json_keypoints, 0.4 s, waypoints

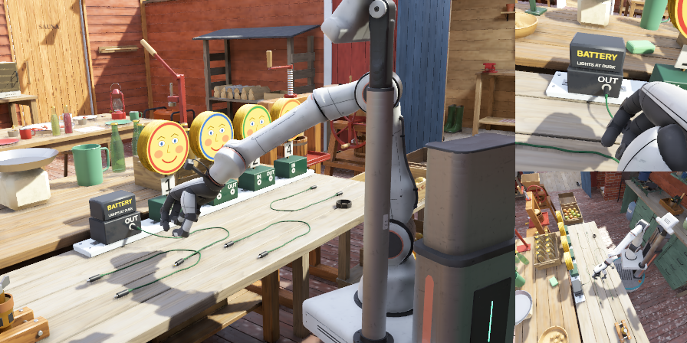R 484 420 74, -5 46 -89, 100 10 -1, 20, tips 24 38 155, 24 96 156, 9 61 106, -14 57 94, -30 55 85. Base. Camera -825 866 609, 84 -47 -26, -50 -87 -3
{"arm": {"points": [490.9, 364.6, 180.0, 464.5, 417.8, 73.8, 504.2, 421.6, 73.4], "thumb": [23.5, 37.6, 154.7], "index": [24.3, 96.2, 156.2], "middle": [9.2, 61.4, 105.7], "ring": [-14.0, 57.0, 93.9], "little": [-30.3, 55.0, 84.6]}, "base": [0.0, 0.0, 0.000]}

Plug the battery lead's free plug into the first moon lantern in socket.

{"arm": {"points": [474.6, 360.2, 151.9, 429.6, 400.4, 46.2, 465.7, 418.6, 45.5], "thumb": [23.5, 37.8, 154.7], "index": [24.3, 96.2, 156.1], "middle": [9.2, 61.5, 105.8], "ring": [-14.1, 56.4, 93.2], "little": [-29.3, 55.4, 84.0]}}
